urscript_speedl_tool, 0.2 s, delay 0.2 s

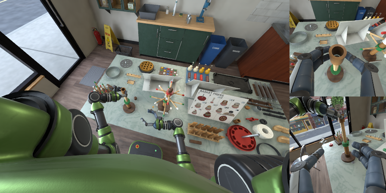R 10 724 251, -80 10 59, 60 14 79, 70, tips 0 -44 146, 12 43 146, -12 43 146. L -174 657 436, 36 54 76, 90 3 -45, 31, tips 0 24 144, 12 -24 146, -12 -25 146. Base. Camera 1009, 0 86 50, 100 0 0

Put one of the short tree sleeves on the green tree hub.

speedl(in_tool([0.000, 0.000, 0.000, 0.00, 0.00, 0.00]), a=5) # right
rq_move(112) # right
set_thumb([0.000, 0.000, 0.000]) # right
set_index([0.000, 0.000, 0.000]) # right
set_middle([0.000, 0.000, 0.000]) # right
speedl(in_tool([-0.016, 0.000, 0.010, 0.00, 0.00, 0.00]), a=5) # left
rq_move(221) # left
set_thumb([0.000, 0.000, 0.000]) # left
set_index([0.000, 0.000, 0.000]) # left
set_middle([0.000, 0.000, 0.000]) # left
set_base([0.000, 0.000, 0.00])
